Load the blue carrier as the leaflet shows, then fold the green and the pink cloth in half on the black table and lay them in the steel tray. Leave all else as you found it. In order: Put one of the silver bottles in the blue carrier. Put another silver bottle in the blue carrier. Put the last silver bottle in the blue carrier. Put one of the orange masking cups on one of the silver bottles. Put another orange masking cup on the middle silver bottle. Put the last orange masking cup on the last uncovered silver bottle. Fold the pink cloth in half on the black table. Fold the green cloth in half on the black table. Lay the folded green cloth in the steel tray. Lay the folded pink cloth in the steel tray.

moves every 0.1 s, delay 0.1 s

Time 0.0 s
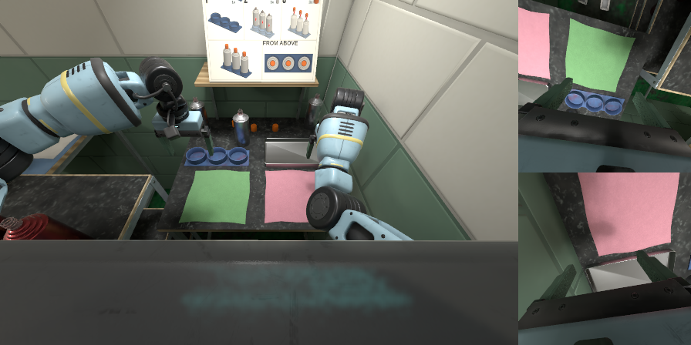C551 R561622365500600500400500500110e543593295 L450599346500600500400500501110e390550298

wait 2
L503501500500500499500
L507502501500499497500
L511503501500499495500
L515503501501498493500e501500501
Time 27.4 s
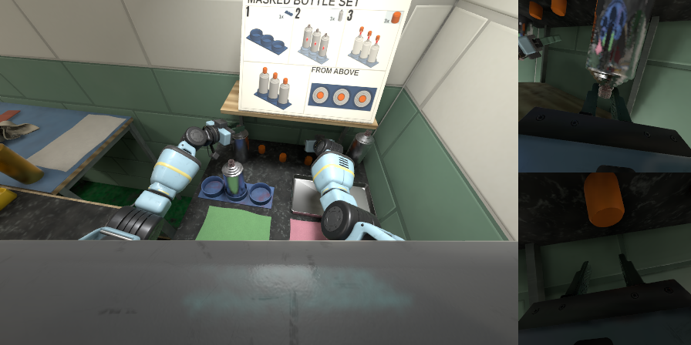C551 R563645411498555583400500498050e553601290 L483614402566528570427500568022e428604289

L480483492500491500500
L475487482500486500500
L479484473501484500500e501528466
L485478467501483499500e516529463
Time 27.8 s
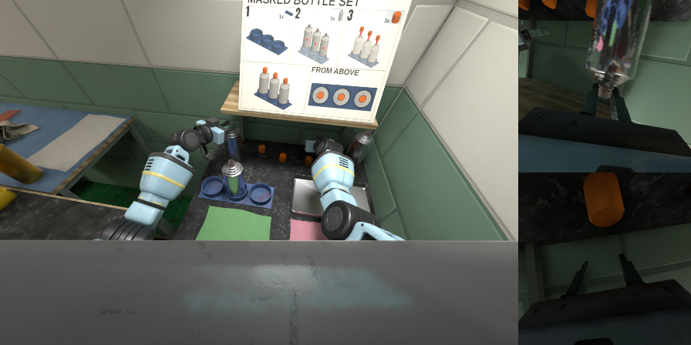C551 R563645411498555583400500498050e554601290 L474609397553529579417500556022e424608283

L486478462501482499500e525528462
L484481459501482499500
L481489456501487499500
L478495455501493499500
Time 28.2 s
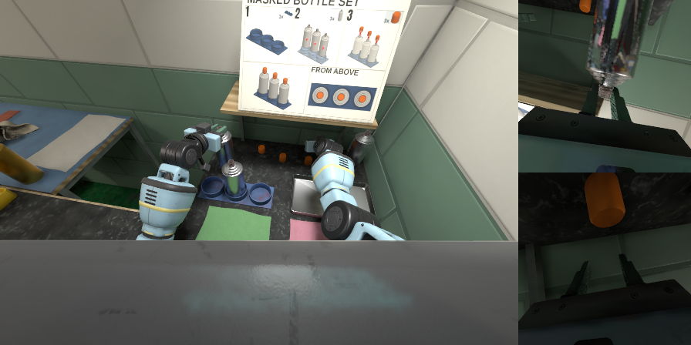C551 R563645411498555583400500498050e553601290 L467600380532528591406500533022e432620266

L476503456500496500500
L477507459501497500500
L482508467501497500500
L487506476
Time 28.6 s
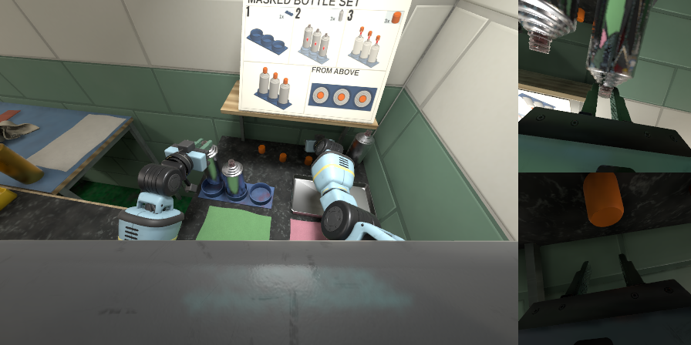C551 R563645411498555583400500498050e554601290 L457602361525528593404500526022e429626248

L493503488
L498501496
hold
hold
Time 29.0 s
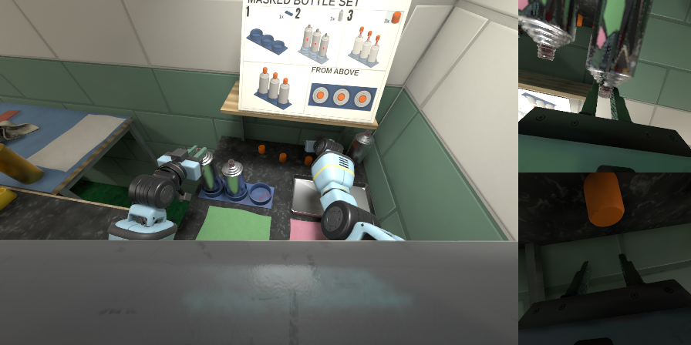C551 R563645411498555583400500498050e554601290 L454603357524528593403500525022e427627241

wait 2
L501500501
L502503502
L502509502
L501515500
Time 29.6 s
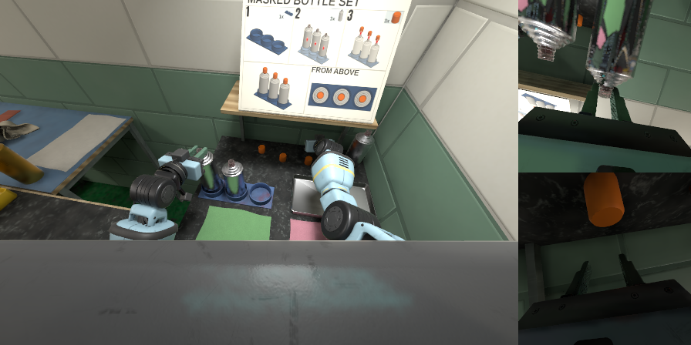C551 R563645411498555583400500498050e553601290 L455604357525528593403500526022e427627241

L500517499
L499516500
L500513500
L500509499
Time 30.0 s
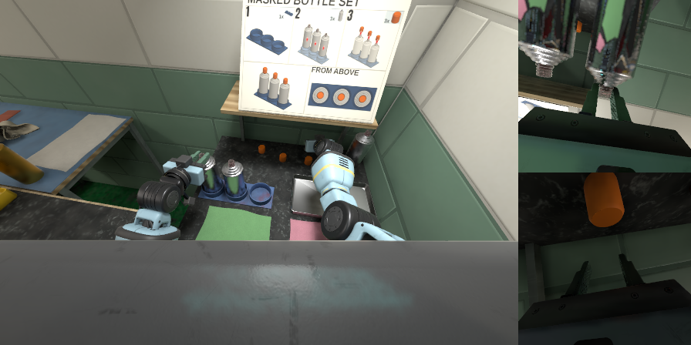C551 R563645411498555583400500498050e553601290 L455611358525528593403500526022e427628238

L500504499
hold
hold
L500500500500500500500
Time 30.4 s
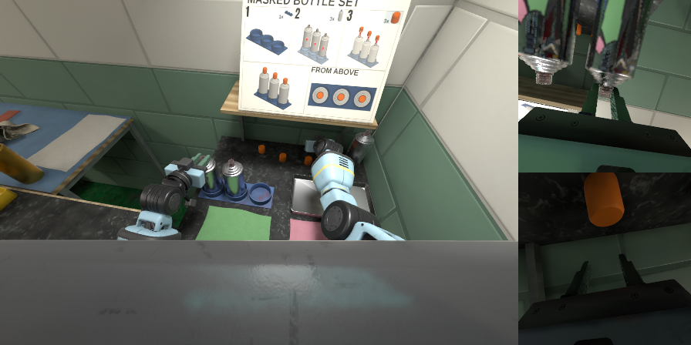C551 R563645412498555583400500498050e553601291 L455613358525527593403500526022e427628237

hold
hold
hold
hold
hold
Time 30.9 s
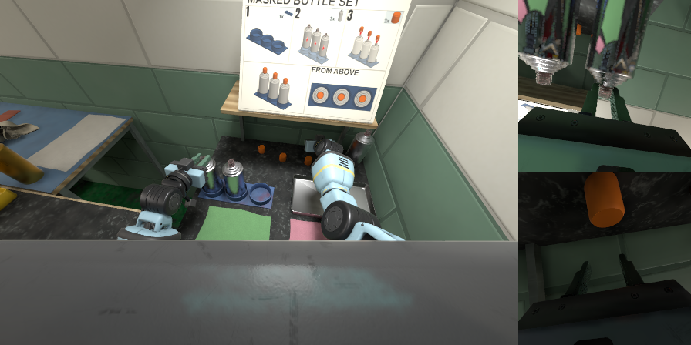C551 R563645411498555583400500498050e553601290 L455613357525527593403500526022e427628237

hold
hold
L500499500500500500524
L500500500
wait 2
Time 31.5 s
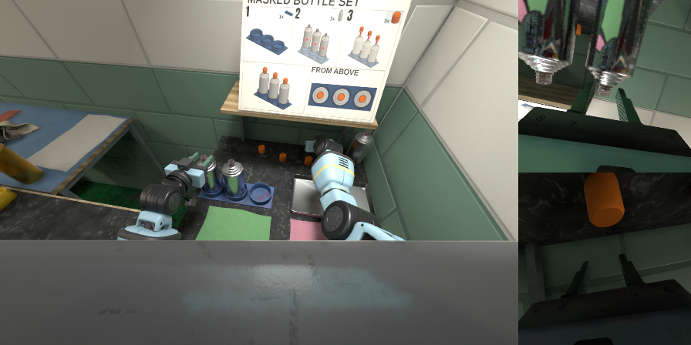C551 R563645411498555583400500498050e553601290 L455613357525527593403500526046e427628237

hold
R509493496503503500500 L498495493
R522481490507507499500 L495486482499500500504
R532472484510510498500 L495487476497498500500
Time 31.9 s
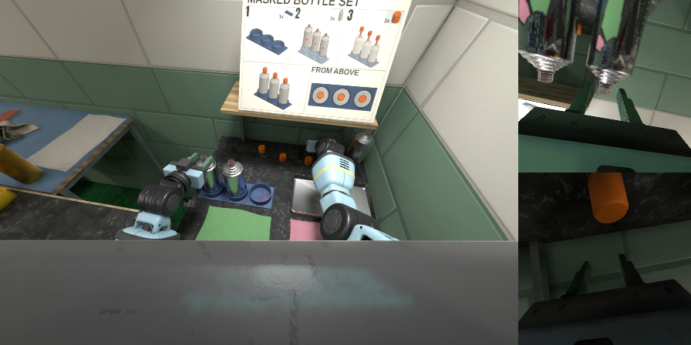C551 R566642410501553585400500501050e553602289 L454611355525528593403500526046e427628236

R536466481512512498500 L496496478493495501500
R537466479513512498500 L497507483488493502500
R536467478514510497500 L498513487486492502500
R533468474515508497500e507521473 L496517488485492501500
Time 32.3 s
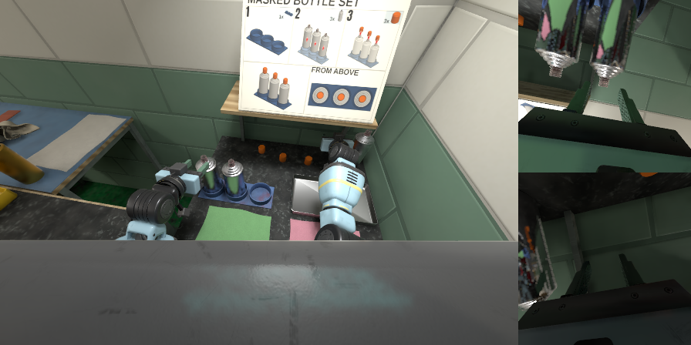C551 R582628402518536592402502518050e548610280 L452611346517540590402501518050e430629232

R530468469516505497500 L493518487484492501500
R530473466514503497500 L489518486484493502500
R534480465509504498500 L484519485484494502500
R535488470504505500500 L483518487485495502500
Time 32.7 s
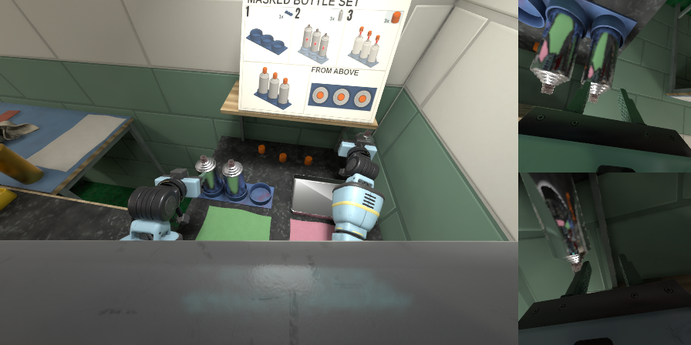C551 R596615388526516595403501526050e553619266 L448619340506560580400501507050e436629233

R531494477502504501500 L485514490488496502500
R522498487500503500500 L491509494492497501500
R510500498 L497504497
R503501503
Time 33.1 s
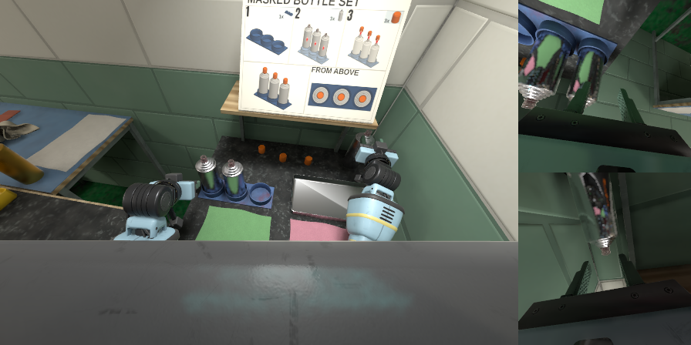C551 R607613379531514594405500531050e558623260 L443624336501572570400500501050e436629235

R501502503
R500500502
hold
hold
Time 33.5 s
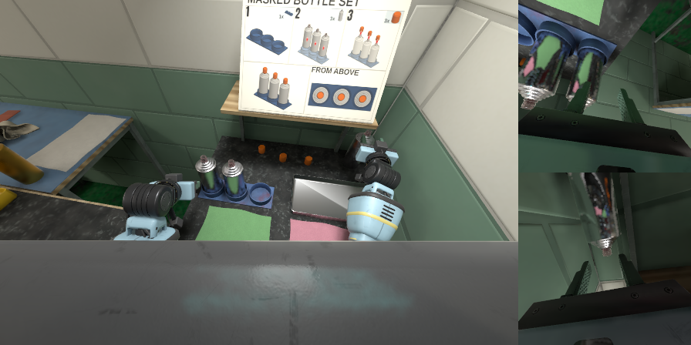C551 R607613380531514594405501531050e559623261 L443624336501572569400500501050e436629235

R501500502
R503501512
R506502523501500501500
R508503528
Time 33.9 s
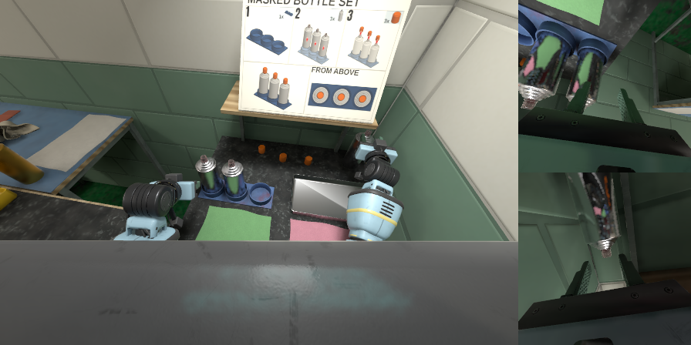C551 R608613384531514594405500531050e560622263 L443624336501572570400500501050e436629236

R508503527500500500492
R506502521
R504502514
R502501506
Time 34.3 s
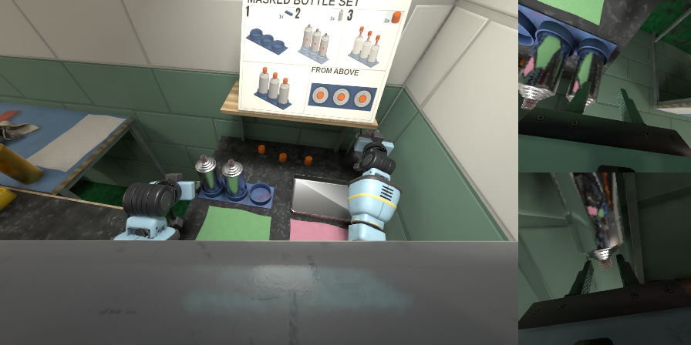C551 R611615395531514594405500531042e564617272 L443624336501572570400500501050e436629235

R500500502
hold
R500500500500500500460
R500500500500500500460
R500500500500500500463
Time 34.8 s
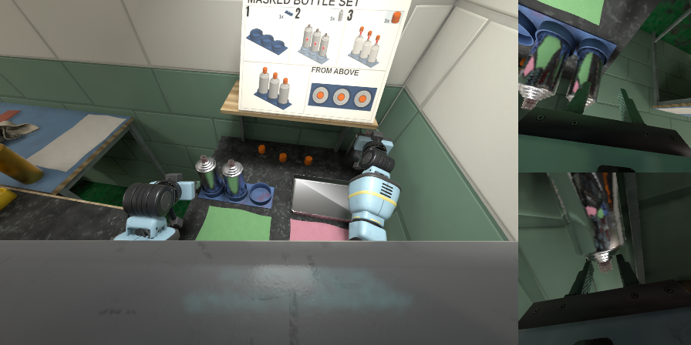C551 R611615396531514594405500531037e565616273 L443624336501572570400500501050e436629235

hold
hold
hold
R499494497
R498482492500499501500
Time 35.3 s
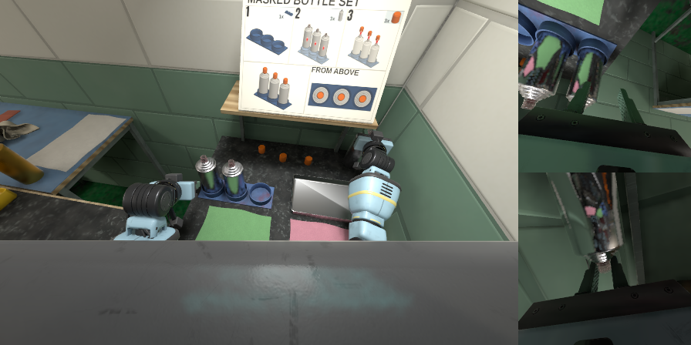C551 R611615396531514594405500531021e565616273 L443624336501572570400500501050e436629235

R494474481501497500500
R489476466501494500500
R480483458501492500500
R471484461501490499500
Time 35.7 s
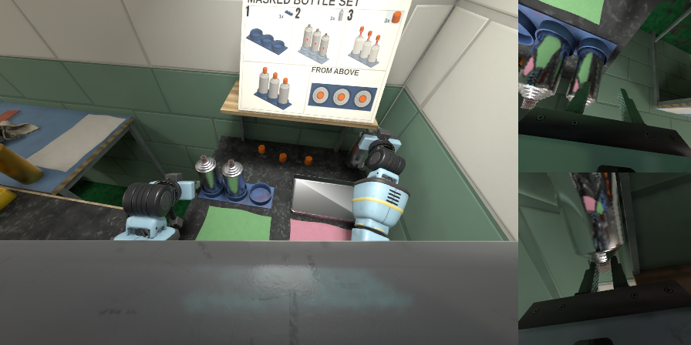C551 R609607387527515595404499527021e565620266 L443624336501572570400500501050e436629235

R463486468501487499500e507512466
R458487475501484499500e513508471 L499500500
R453488480501481499500e517505476
R448488482501480500500e517504481
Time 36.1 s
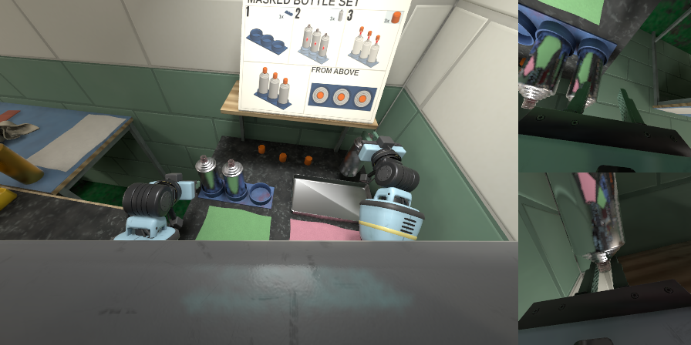C551 R594601372508514599400499509021e568626252 L443624336501572570400500501050e436629235

R445488483501481500500
R444489483501481499500
R444489483501481499500
R444493483500480500500
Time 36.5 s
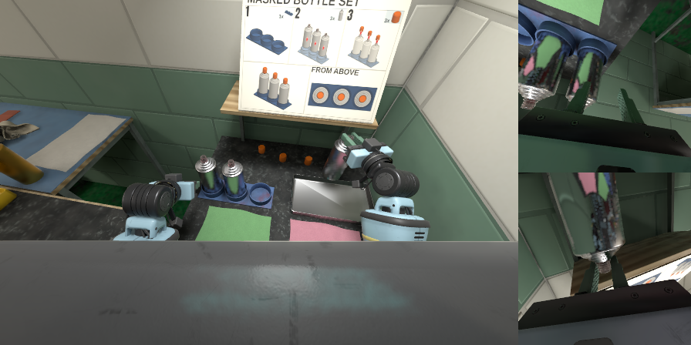C551 R571596365480514597402500480021e574627245 L443624336501572570400500501050e436629235

R444496483500480500500e508499497
R444499484501481500500
R444503486501481500500
R446508487500481500500
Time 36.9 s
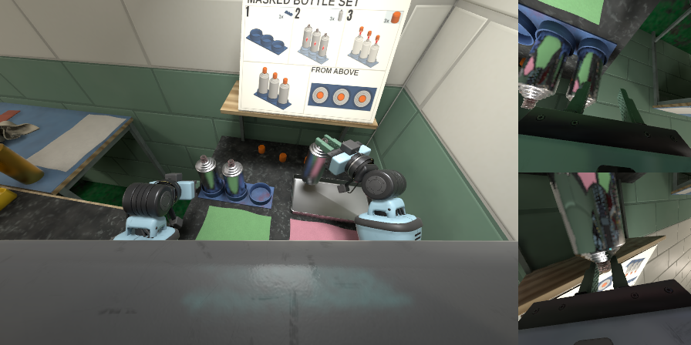C551 R546594358454514588412500453021e577627244 L443624337501572570400500501050e436629236

R447509488500481500500e504498508
R446511488500481500500e500498511
R446512488500481499500e499497513
R448511487500481499500e497497515
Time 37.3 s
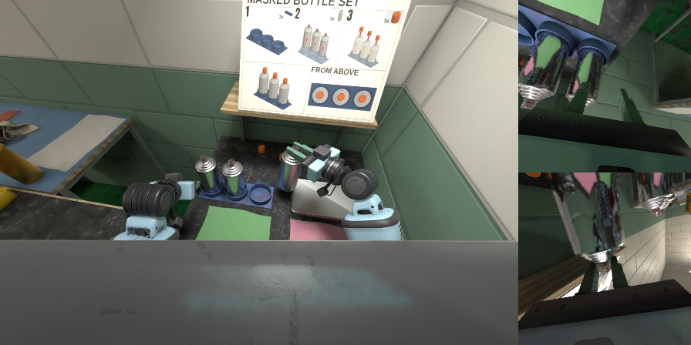C551 R523598352431513571428499430021e579626247 L443624336501572570400500501050e436629235

R455509488500483500500
R464509491500487500500
R477504495501492500500
hold
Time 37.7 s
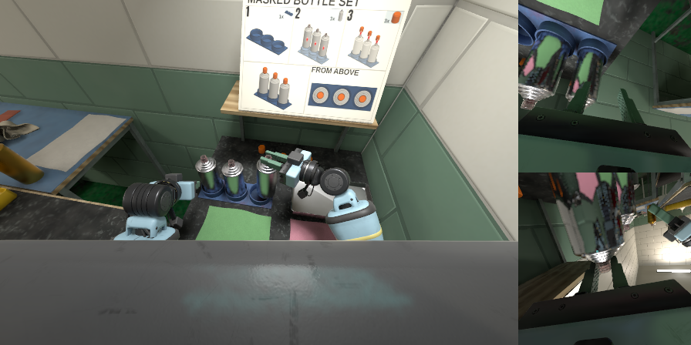C551 R503603347416514552448500415021e577625253 L443624336501572569400500501050e436629235

R499500499
hold
R500499500
R498499502
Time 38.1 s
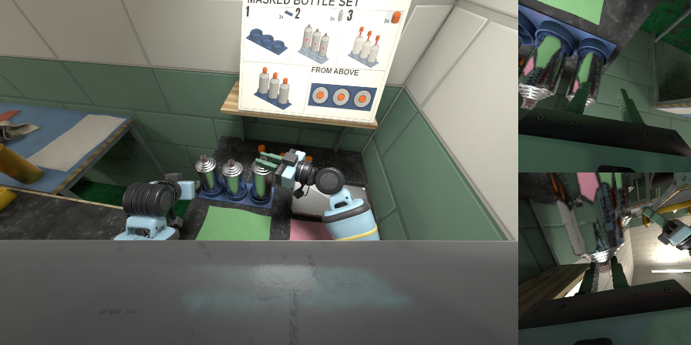C551 R501604346414513550450500413021e577624253 L443624337501572570400500501050e436629235

R495500504
R494506504
R497513502
R500518500
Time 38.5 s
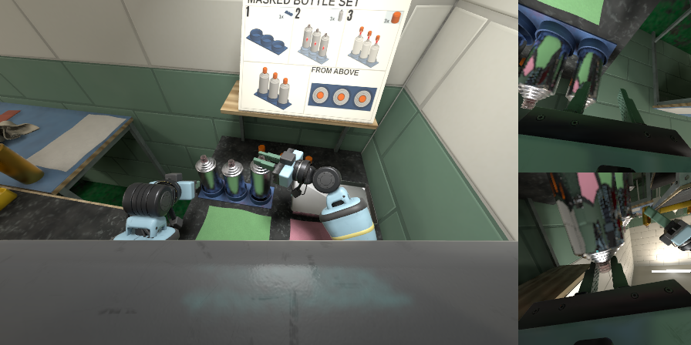C551 R499605348414513550450501413021e575624254 L443624337501572570400500501050e436629235

R501517500
R500514500
R500511500
R500507499
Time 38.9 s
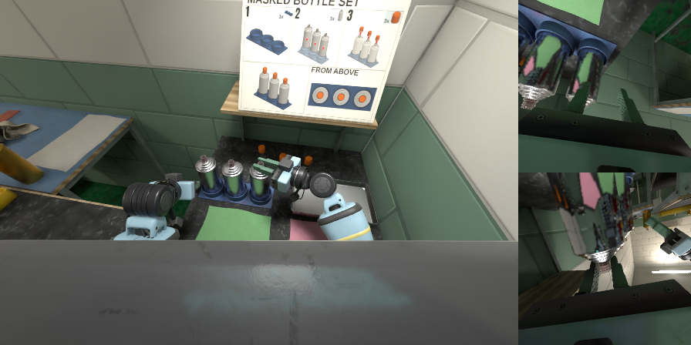C551 R499612348414513550450500413021e576625252 L443624336501572570400500501050e436629235

R500504499
hold
R501504500
hold
R500500500500500500500
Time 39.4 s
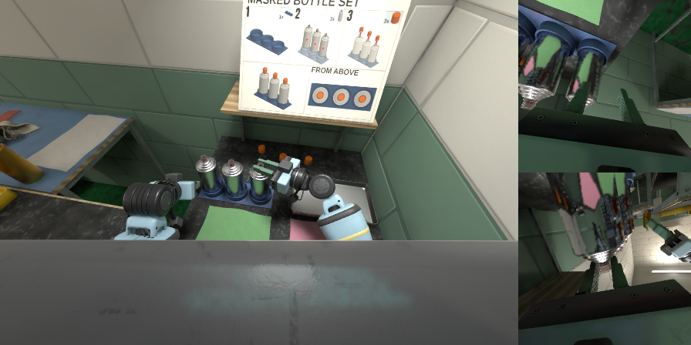C551 R499613348414512550450500413021e576625252 L443624337501572569400500501050e436629236

hold
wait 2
L500499500
hold
hold
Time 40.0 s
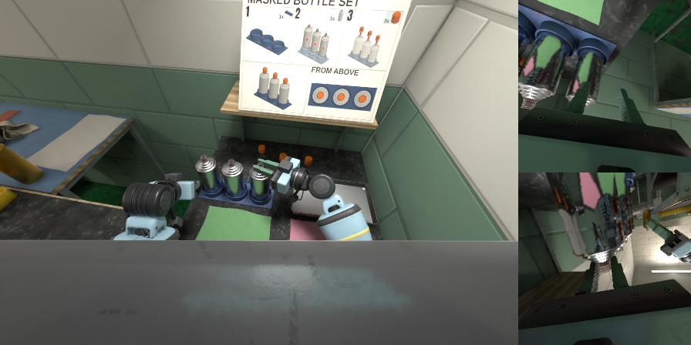C551 R499613348414513550450500413021e576625252 L443624336501572570400500501050e436629236

hold
R500500500500500500525
hold
hold
hold
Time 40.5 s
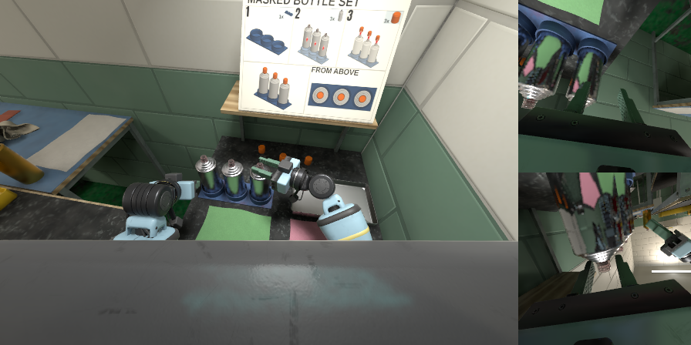C551 R498613348414513550450500413045e575625252 L443624337501572570400500501050e436629236

R503498499
R513492493499500499500
R523486492499501499512
R528483507499506499500
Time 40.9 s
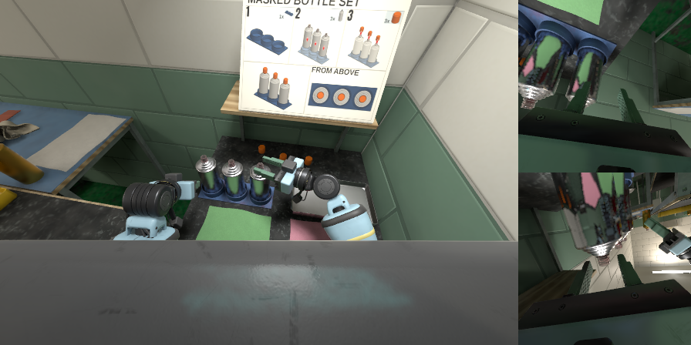C551 R502611346414514550450500414049e578625251 L443624336501572570400500501050e436629235

R527483523499510498500
R522486529499511498500
R515491526499510498500
R508495515499506499500
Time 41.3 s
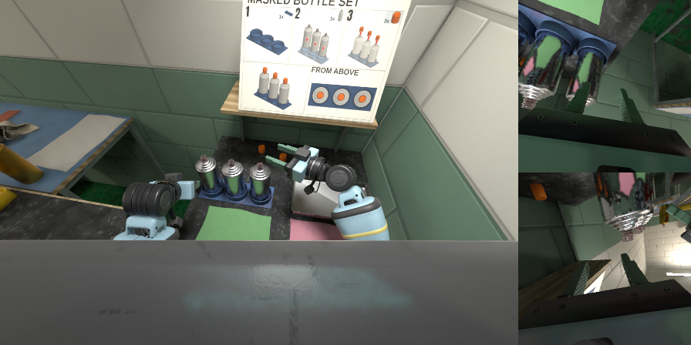C551 R513604355422517561438500421058e581623254 L443624336501572570400500501050e436629235

hold
R500500500
R500500500
B500500502
B503499513
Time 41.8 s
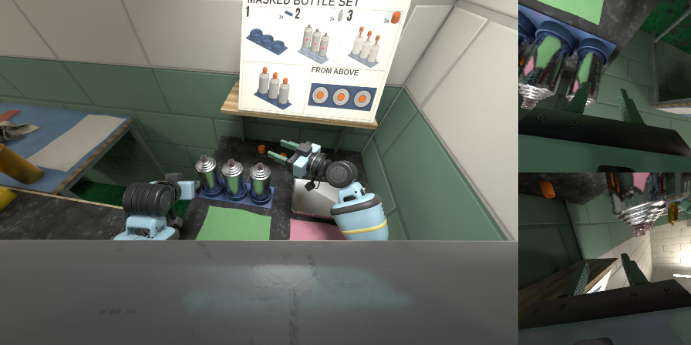C551 R514603358425518563436500423058e580623256 L443624337501572570400500501050e436629236

B508498530
B512497545
B514497551
B513497547
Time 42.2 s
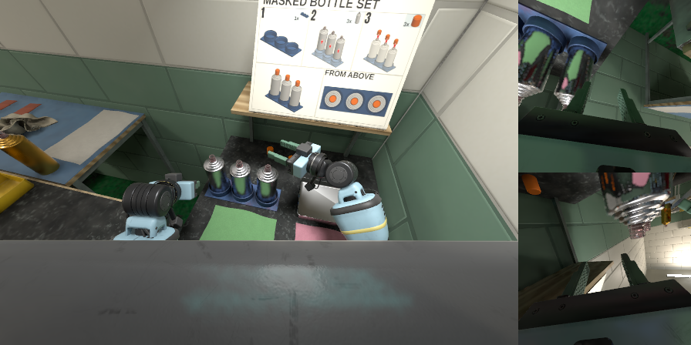C551 R514603358425517563436500423058e580623256 L443624337501572570400500501050e436629236

B509498533
hold
hold
R501501500500501500500 B500500500
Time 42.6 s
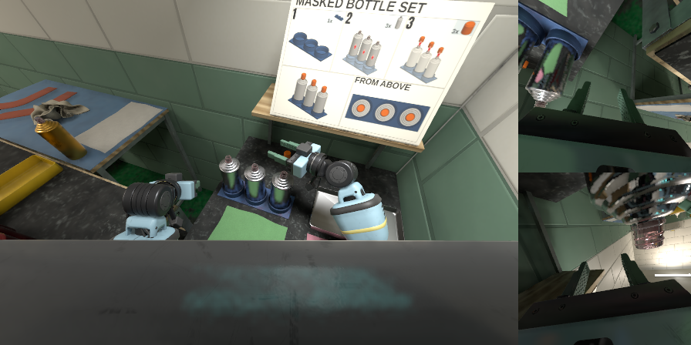C552 R514604358425518563436500423058e580623255 L443624336501572569400500501050e436629235

R509512508497504498500
R517524517493508496500
R523531521491511495500
R525534522491512494500
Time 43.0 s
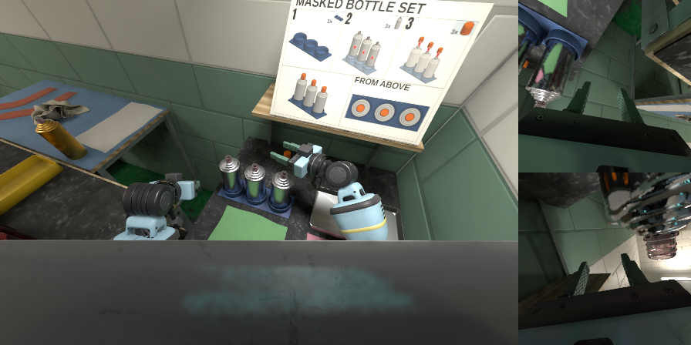C551 R518609361429523567431498428058e579623256 L443624336501572569400500501050e436629235

R525535524491513493500
R523534526490513493500
R519533527489513494500
R516531527489512493500
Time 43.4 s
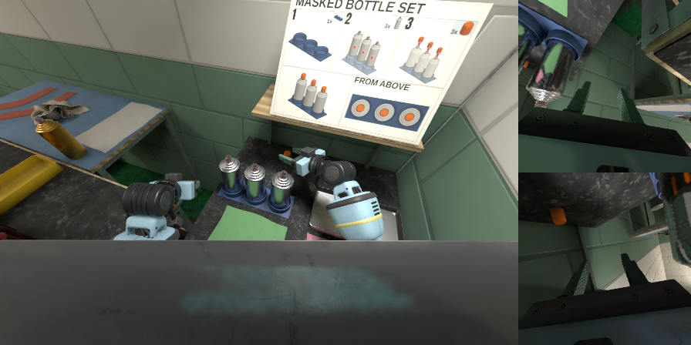C551 R528624372445539574419496442058e576623259 L443624337501572570400500501050e436629236

R512528527489512493500
R509526528489512493500
R507526529489512493500
R506524529489511493500
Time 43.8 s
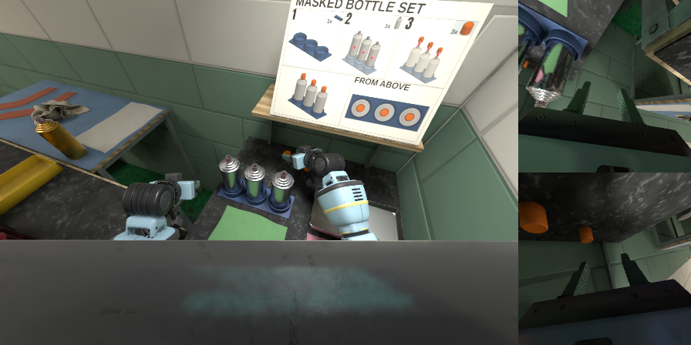C551 R534637384463556574409496458058e569619269 L443624337501572570400500501050e436629236

R505520524491509494500
R503515518493507496500
R501510511496505498500
R500504506499502499500
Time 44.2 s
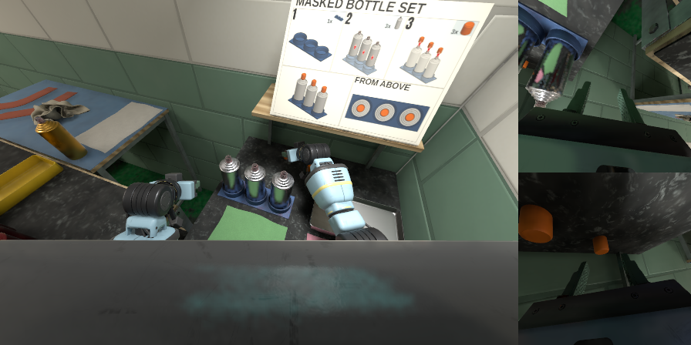C551 R536646394479569570404499471058e562611280 L443624336501572570400500501050e436629236

R500503502
R499501502
hold
R500500500
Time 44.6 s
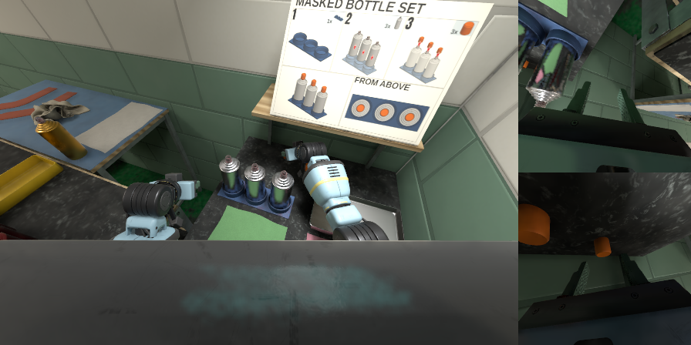C551 R536647396480569569404500473058e561610282 L443624337501572570400500501050e436629236

hold
hold
R499509505
R499517510
R498519511
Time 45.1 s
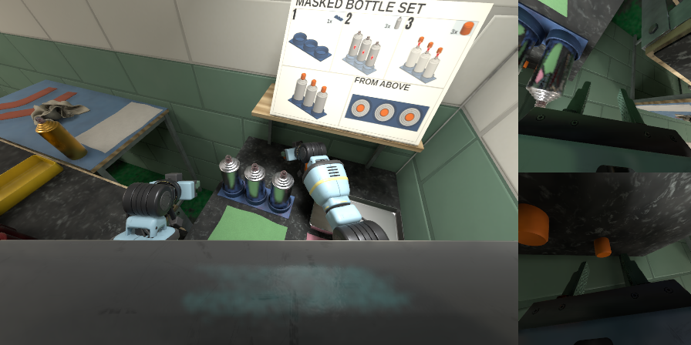C551 R536649397480569569404500473058e560609283 L443624337501572570400500501050e436629236

R498516510500500499492
R498512508
R499508507500500500500
hold
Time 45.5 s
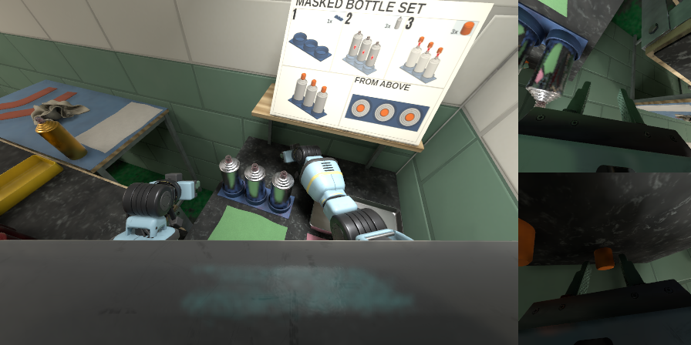C551 R535656402481570569404501473050e558604289 L443624336501572570400500501050e436629236

hold
hold
R500500500500500500478
hold
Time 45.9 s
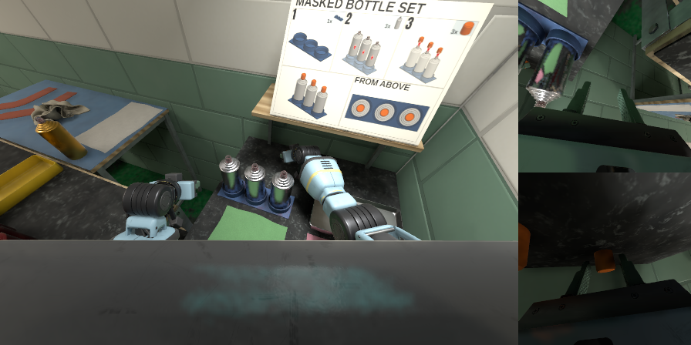C551 R535657403481570569404500473050e558602290 L443624337501572570400500501050e436629236

hold
hold
R500498499
R500486497500500500496
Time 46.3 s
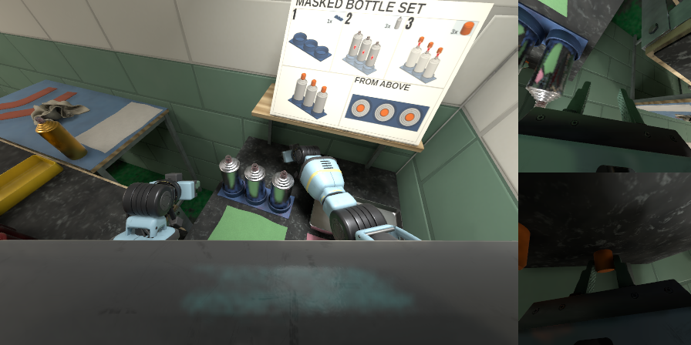C551 R535657403481570569404500473032e558602290 L443624337501572570400500501050e436629236

R501476493
R503478479500498500500
R504487464500496500500
R500487455500495500500e508531459
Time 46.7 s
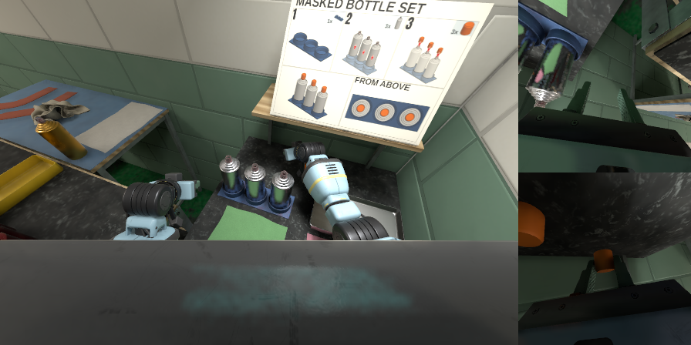C551 R536649396480570569404500471032e560608284 L443624337501572570400500501050e436629236

R494481453500495500500
R484473459500491500500
R473467467500487500500
R467462476500486500500
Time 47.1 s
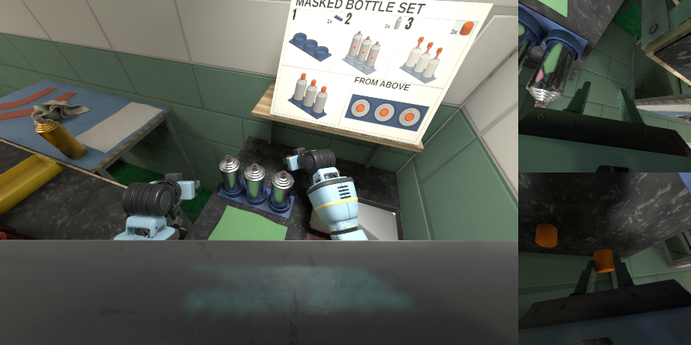C551 R531639377472569566408501461032e563619269 L443624337501572570400500501050e436629236

R464461481499487500500
R462460483499487501500
R461461483500487501500
R458465483500486500500
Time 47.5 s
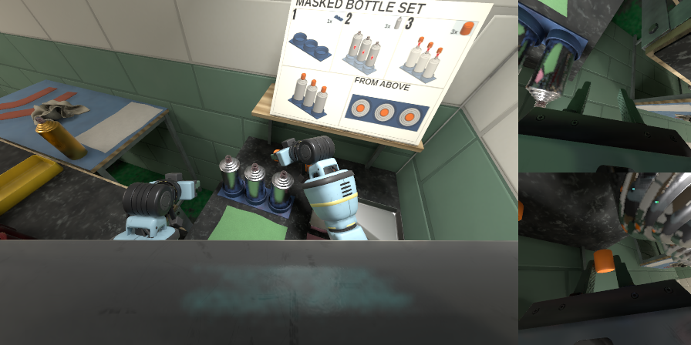C551 R516622369459570559417500444032e562618270 L443624337501572570400500501050e436629236

R455469484500485500500
R451476485500484500500
R448482485500482500500
R447486486500482500500
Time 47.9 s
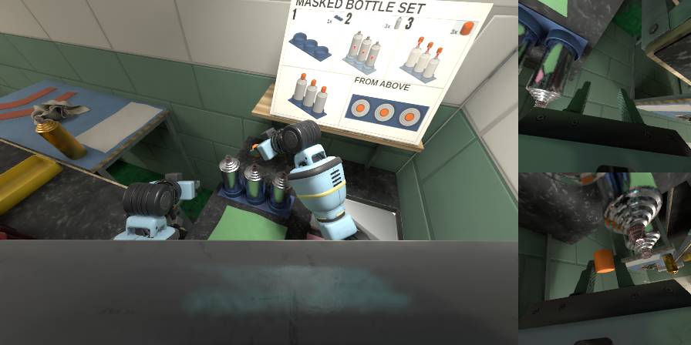C551 R495609362447569549433501426032e555614277 L443624337501572570400500501050e436629236

R448490488500482500500e475485513
R455493490500485500500
R465494492500489500500e488488510
R481497495500494500500e500492509
